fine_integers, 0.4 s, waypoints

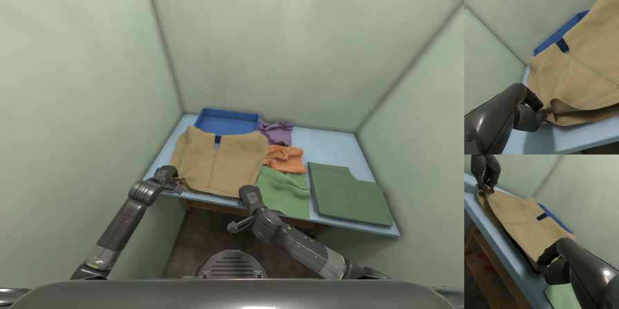R 355 -47 29, 33 9 -94, 91 24 35, 0, tips 10 51 120, 21 52 124, 4 58 127, -12 50 122, -28 51 109. L 443 264 35, 25 -1 -97, -97 4 -25, 0, tips 14 -44 122, 16 -59 126, 3 -55 125, -13 -50 122, -27 -52 109. Base. Head 0 50. Camera 67 1 666, 64 0 -77, 0 -100 0
35501,-4734,2922,17694,22983,4117,0,1040,5070,11978,2109,5173,12445,367,5813,12710,-1230,4955,12175,-2768,5130,10945,44319,26387,3521,-20490,21316,-2693,0,1372,-4442,12209,1649,-5871,12573,302,-5487,12509,-1262,-4998,12207,-2741,-5178,10925,0,0,0,-13,8735

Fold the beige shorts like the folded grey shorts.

35754,-4797,2894,17704,22984,4105,0,1918,7127,10860,1946,3702,11732,460,4610,12006,-1230,4992,12175,-2751,5221,10946,44557,26339,3462,-20477,21175,-2843,0,1877,-7061,10796,1954,-3773,11715,420,-4651,12093,-1259,-4974,12197,-2744,-5259,10925,-5,-20,0,-29,8734
